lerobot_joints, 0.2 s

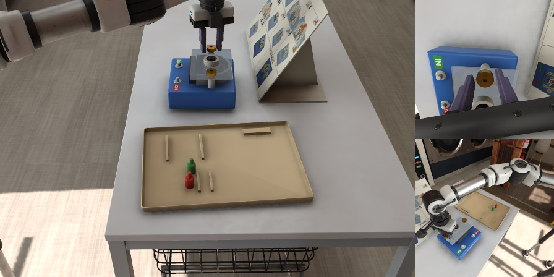R joints -7 97 -108 55 -73 80 146, 800 366 110, -1 0 -100, 100 7 -1, 35. Torso joints 594. Base. Camera 534 -769 750, 17 75 -64, 98 -22 0
{"j1.pos": -7.1, "j2.pos": 97.1, "j3.pos": -108.0, "j4.pos": 55.0, "j5.pos": -73.4, "j6.pos": 80.0, "j7.pos": 145.7, "grip.pos": 32, "t1.pos": 594.4, "forward.pos": 0.0, "left.pos": 0.0, "turn_left.pos": 0.0}

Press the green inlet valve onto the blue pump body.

{"j1.pos": -5.8, "j2.pos": 99.1, "j3.pos": -107.3, "j4.pos": 57.0, "j5.pos": -72.6, "j6.pos": 81.2, "j7.pos": 146.2, "grip.pos": 32, "t1.pos": 594.4, "forward.pos": -0.2, "left.pos": -0.2, "turn_left.pos": 0.0}
